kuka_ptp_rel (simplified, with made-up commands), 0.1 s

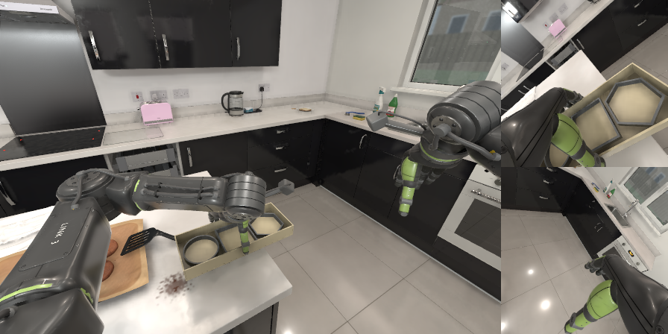R joints 96 14 -64 76 -124 98 -127, 592 -36 1184, 0 0 -100, 100 0 0, 96, tips 15 -12 123, 21 106 124, 4 106 125, -13 107 122, -28 104 102. L joints 91 57 -85 127 59 -116 119, 431 297 1046, 5 3 -100, -52 -85 -5, 96, tips 16 16 120, 21 -108 123, 4 -106 125, -12 -107 122, -28 -99 105. Torso joints 447. Base. Camera 103 50 1445, 76 46 -46, 52 -86 0

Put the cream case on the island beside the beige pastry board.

R: PTP_REL {A1 -0.13, A2 -0.01, A3 -0.06, A4 0.09, A5 -0.09, A6 -0.06, A7 0.09}
L: PTP_REL {A1 0.56, A2 -2.39, A3 -1.93, A4 0.06, A5 0.78, A6 -0.15, A7 3.26}
L: GRIP(93.8)
SET_torso({t1 1.3})
